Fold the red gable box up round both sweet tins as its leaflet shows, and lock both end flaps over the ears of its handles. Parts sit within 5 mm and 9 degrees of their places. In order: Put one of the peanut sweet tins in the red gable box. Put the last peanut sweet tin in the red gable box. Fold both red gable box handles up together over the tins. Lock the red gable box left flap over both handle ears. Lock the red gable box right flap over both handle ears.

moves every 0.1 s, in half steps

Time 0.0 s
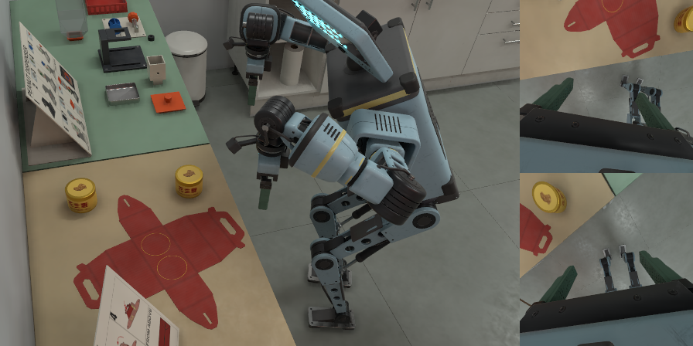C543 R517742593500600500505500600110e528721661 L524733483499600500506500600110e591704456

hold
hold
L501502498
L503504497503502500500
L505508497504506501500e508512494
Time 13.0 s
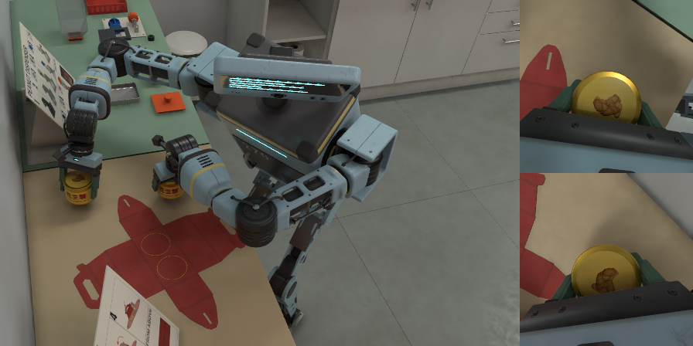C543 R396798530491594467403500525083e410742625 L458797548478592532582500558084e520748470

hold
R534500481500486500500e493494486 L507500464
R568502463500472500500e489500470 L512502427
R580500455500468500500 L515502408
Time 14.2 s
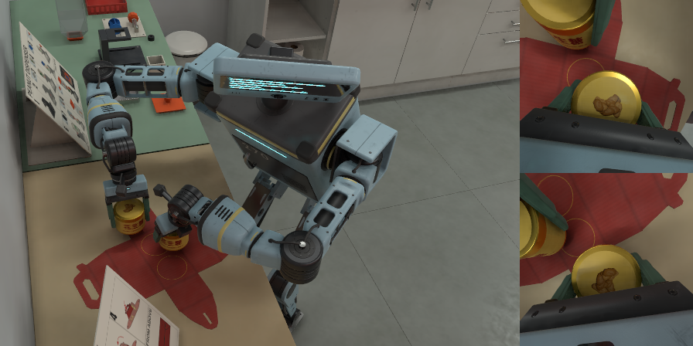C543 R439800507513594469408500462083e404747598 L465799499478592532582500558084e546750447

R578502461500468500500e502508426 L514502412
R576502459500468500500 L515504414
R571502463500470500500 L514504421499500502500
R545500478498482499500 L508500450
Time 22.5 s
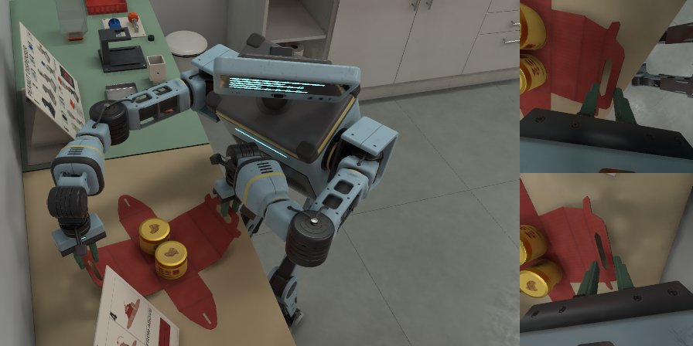C543 R421788464513599498419509442026e421738542 L503787513486599502582510557027e549730445

R535450524493502474500 L464446475508504525500
R538450527493504474504 L461450472507504526504
R542454530496504473500 L458454470504504527500e537492487
R548456536498504472527e477500540 L450456466502504528527e536494486
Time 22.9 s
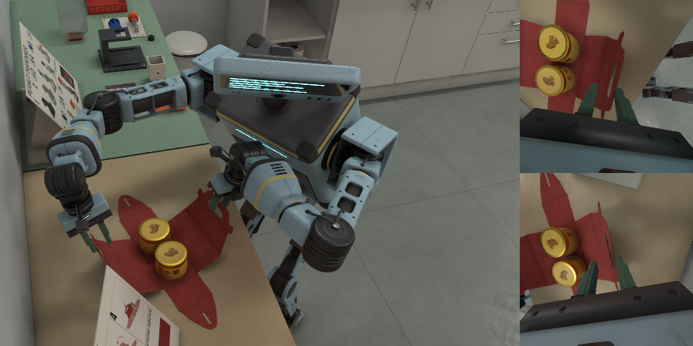C543 R429777470532595492420522444031e415738551 L495776508468594508580523555031e558728441

R556458542496504471500 L440458460505504528500e533506489
R565456547493506474533 L432458453507506526533e530512489
R571466552490508478500 L429466448512506520500e523520491
R574470552486506483532 L426470448514506514532
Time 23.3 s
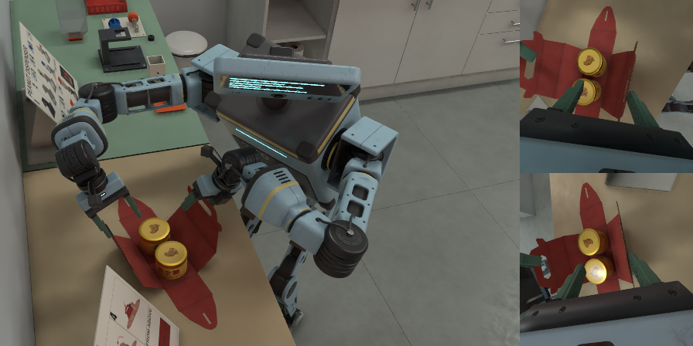C543 R443768480548587485423533446078e409739563 L481767498452586515577534553078e565730438

R574476555488506487500 L424476447514506512500
R573480553489504491518 L426480448512506510518
R562486544494502495500 L436486454
R550494534497500497500 L449494465503500500500
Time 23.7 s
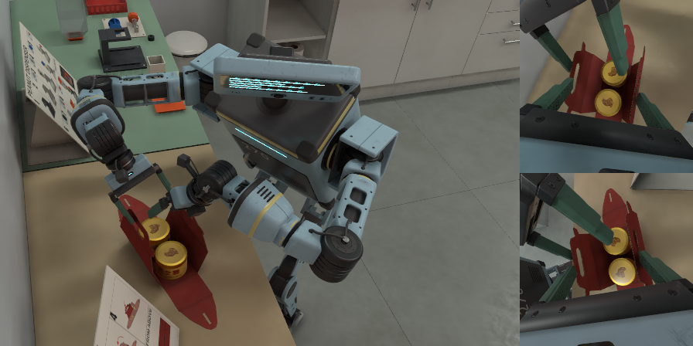C543 R458763491552582476423533445110e406741574 L465762487448582524578534553110e562735439

R530504520492500509500 L468506479508498491500
R512512507485500521500 L486514491515498479500
R502516501480500527500 L498516499519500474500
R496516499480498527500e497486513 L503516503519500474495e475500511
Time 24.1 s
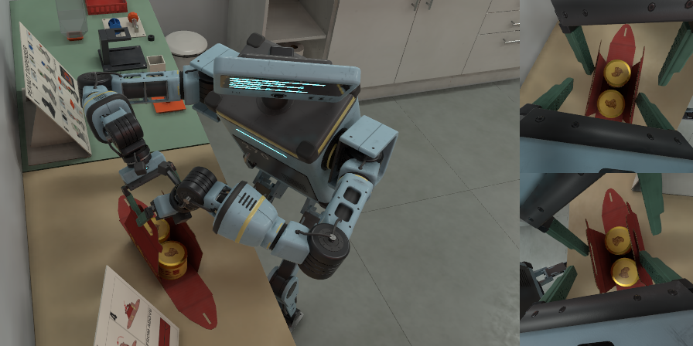C543 R462766494539586466419514443110e405739578 L461765485461585534581514556110e554736442

R490514497490498528500 L509514505516500474500
R484510497500500528500 L512510507512500479481
R483510504512500526500 L509506505
R486510514523500522500 L503502503503500497475
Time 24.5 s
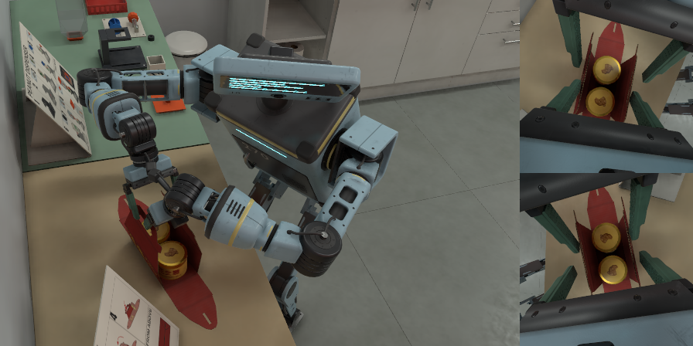C543 R459768494523592467418500442110e405736575 L463767486471587541582500557086e552736443

R486514517527500520500
R487520518529500519490 L500500500500500500490
R489522517529500519500 L500502500500500500490
R491522514527500520483 L500502500500500500490
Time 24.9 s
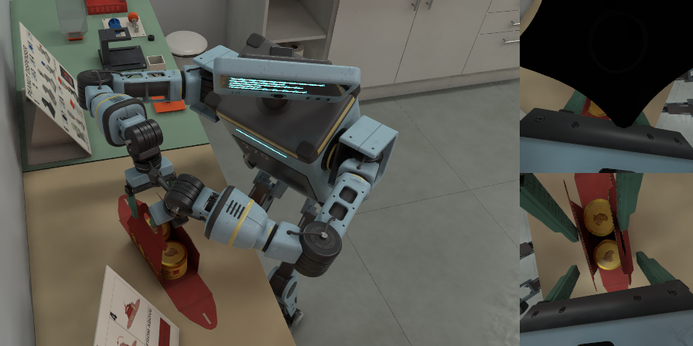C543 R456772498509599487418500442100e408733567 L463767486472587541582500557056e552736443

R495518506521500518500 L500502500500500500490
R499512502515500513500
R500506500509500505500
R500502500
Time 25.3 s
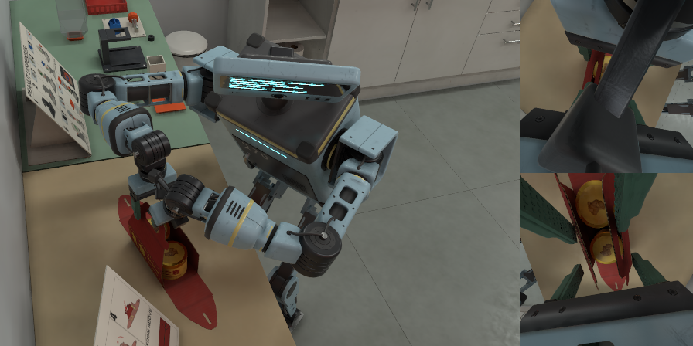C543 R456775498500600500419500442085e410731560 L463767486472587541582500557046e552737443

R500502500500500500500
hold
R500500500500500500481
R500502500
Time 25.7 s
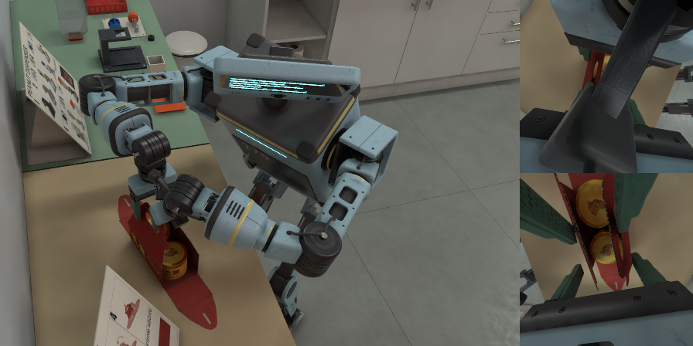C543 R456775498500600500419500442081e410731560 L463767486472587541582500557046e552737443

R500506500500500500465
R502508501
R500508500500500500490 L501498498500500500504
R500510500500500500490 L506488490
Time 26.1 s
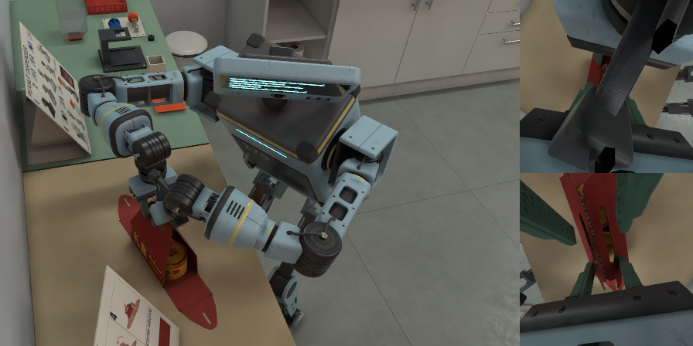C543 R456776498500600500419500442042e410732560 L463767486472587541582500557050e552737443

R500510500500500500472 L516478477
R500510500 L533484452
R500510500500500500490e500498500 L549498429
R500504500500500500493 L558506418e566508477
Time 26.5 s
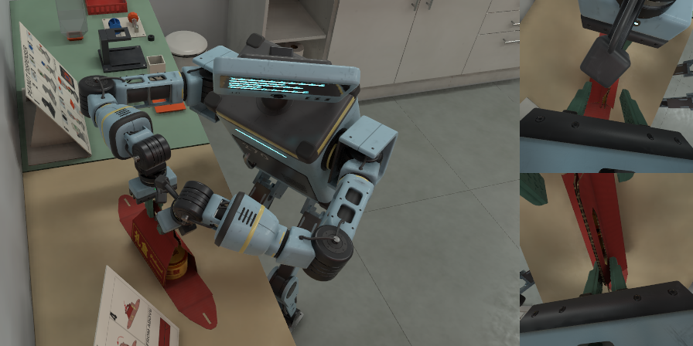C543 R456778498500600500419500442014e410732560 L470764476472587541582500557050e560737440

R500504500500500500493 L560512420500500500493e569506480
R500504500 L557518420e565510484
R500510500 L556534421500500500490e557520488
R500512500500500500495 L553538424
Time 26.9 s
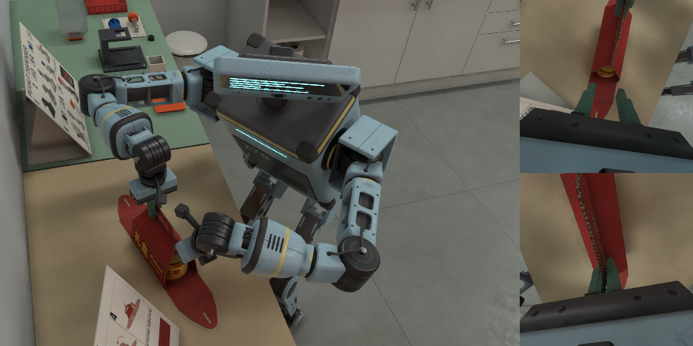C543 R456779498500600499419500442004e410732561 L482768458471586541582501557034e574739436

R500518500 L552550429500500500490
R500518500 L549552429
R500516500 L549554429498500499490
L549554429
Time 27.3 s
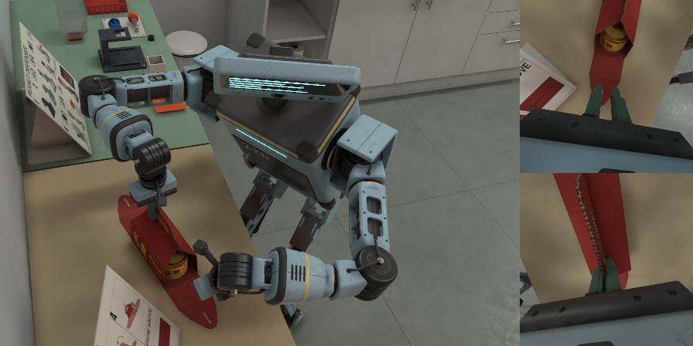C543 R456781498500600499418500442003e410733561 L494780442471586541582501557014e585746435

L544548435e528512500
L528530461
L510510485
hold
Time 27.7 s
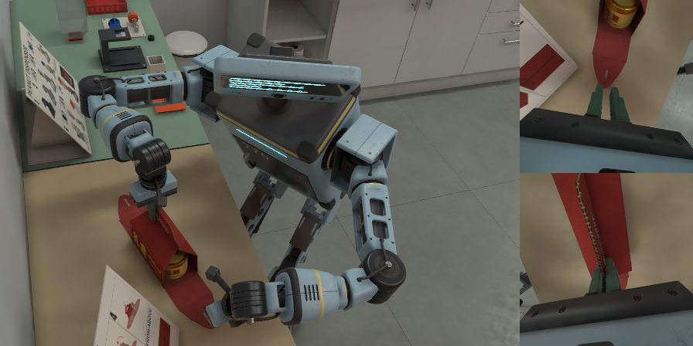C543 R456781498500600499418500442003e410733561 L500786433471587541582501557014e589748435

hold
hold
hold
R500500500 L507536495501500498500
R499494502 L513572488
